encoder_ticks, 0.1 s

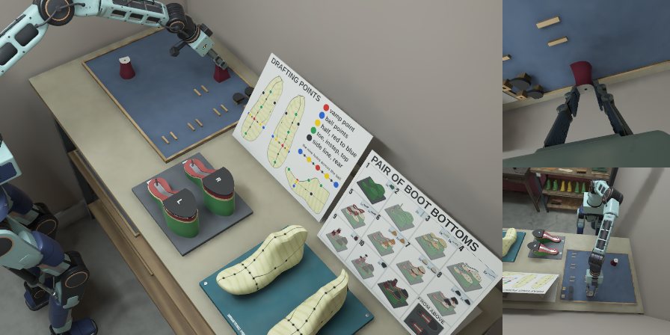R joints -12 66 -29 58 45 33 -25, 835 -13 82, 54 0 -84, 1 100 0, 33. Torso joints 412. Base. Camera 8 -1260 1323, 39 50 -77, 79 -61 1
1907,2794,1714,2704,2559,2420,1764,33,412,0,0,2048

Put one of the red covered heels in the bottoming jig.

1905,2778,1711,2714,2554,2427,1764,21,412,0,0,2048
